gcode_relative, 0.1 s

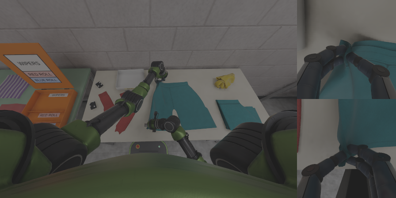R 262 -18 892, 13 18 -98, -4 -98 -18, 0, tips 0 -8 143, 12 9 146, -12 5 145. L 686 -98 876, 15 17 -97, 10 -98 -15, 0, tips 0 7 144, 12 -8 147, -12 -11 145. Base. Head 0 62. Camera 97 -2 1629, 47 0 -88, 0 -100 0

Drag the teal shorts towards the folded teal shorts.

T1 G91 G1 X1.0 Y-5.4 Z5.9 A1.6 B-0.5 C-0.3 S0.0
T2 G91 G1 X0.1 Y-4.4 Z3.9 A1.3 B-0.2 C-0.1 S0.0
